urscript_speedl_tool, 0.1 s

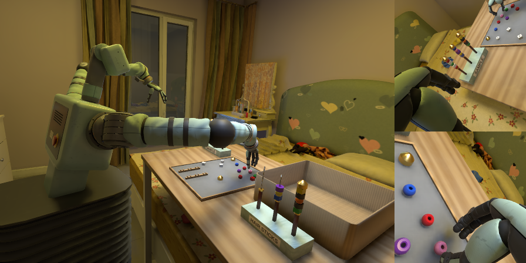R 277 379 942, 0 100 -1, 66 1 75, 31, tips 13 18 104, 17 61 105, 4 61 105. L -238 132 1265, 0 100 0, -100 0 -4, 81, tips 13 10 103, 18 -89 104, 3 -90 105. Base. Camera 1209, 1 23 97, 100 -5 0

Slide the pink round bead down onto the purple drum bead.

speedl(in_tool([0.002, 0.004, 0.062, -0.01, 0.04, 0.00]), a=5) # right
rq_move(157) # right
set_thumb([0.000, 0.000, 0.000]) # right
set_index([0.000, 0.000, 0.000]) # right
set_middle([0.000, 0.000, 0.000]) # right
speedl(in_tool([0.000, 0.000, 0.000, 0.00, 0.00, 0.00]), a=5) # left
rq_move(0) # left
set_thumb([0.000, 0.000, 0.000]) # left
set_index([0.000, 0.000, 0.000]) # left
set_middle([0.000, 0.000, 0.000]) # left
set_base([0.000, 0.000, 0.00])
